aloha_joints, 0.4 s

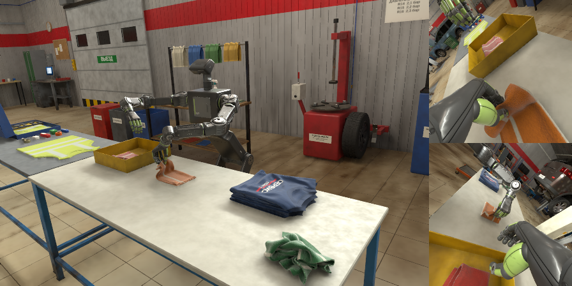R joints 86 60 -77 91 120 -67 -48, 498 -222 226, 4 14 -99, 26 95 14, 50, tips 15 14 124, 21 80 125, 4 79 125, -13 80 122, -28 82 109. L joints 73 25 -73 63 102 -72 -59, 562 82 86, -1 3 -100, 0 100 3, 2, tips 16 -36 125, 21 -53 126, 3 -51 126, -13 -47 122, -28 -50 110. Torso joints 406. Base. Camera 1699 1511 729, -72 -64 -29, -65 76 -6
[1.278, 0.432, -1.271, 1.092, 1.774, -1.258, -1.032, 0.02, 0.016, -0.036, 0.125, 0.021, -0.053, 0.126, 0.003, -0.051, 0.126, -0.013, -0.047, 0.122, -0.028, -0.050, 0.110, 1.507, 1.042, -1.345, 1.590, 2.099, -1.174, -0.830, 0.52, 0.015, 0.014, 0.124, 0.021, 0.080, 0.125, 0.004, 0.079, 0.125, -0.013, 0.080, 0.122, -0.028, 0.082, 0.109, 0.406, 0.000, 0.000, 0.000]

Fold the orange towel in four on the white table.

[1.261, 0.480, -1.225, 1.102, 1.821, -1.274, -1.084, 0.00, 0.020, -0.074, 0.105, 0.019, -0.031, 0.115, 0.005, -0.040, 0.119, -0.013, -0.047, 0.122, -0.028, -0.050, 0.110, 1.507, 1.042, -1.345, 1.589, 2.099, -1.174, -0.831, 0.52, 0.015, 0.015, 0.125, 0.021, 0.080, 0.125, 0.004, 0.080, 0.125, -0.013, 0.079, 0.122, -0.028, 0.082, 0.109, 0.406, 0.000, 0.000, 0.000]
